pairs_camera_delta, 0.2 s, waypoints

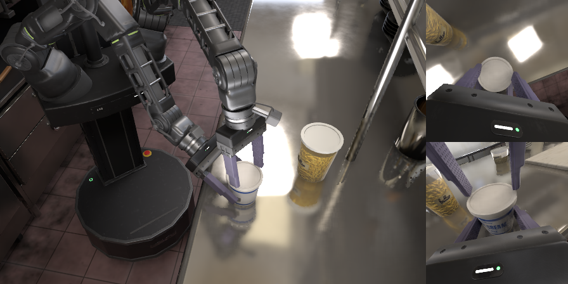R 73 114 859, 74 67 -7, -58 58 -56, 76. L 80 70 801, 15 79 60, -71 50 -49, 74. Camera 728, -1 -70 -72

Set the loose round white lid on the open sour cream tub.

R: position x=+0 y=+0 z=+0 rotation rx=+0.0 ry=+0.1 rz=-0.1 grip=-2 | L: position x=+0 y=+0 z=+0 rotation rx=+0.0 ry=+0.0 rz=+0.0 grip=-8
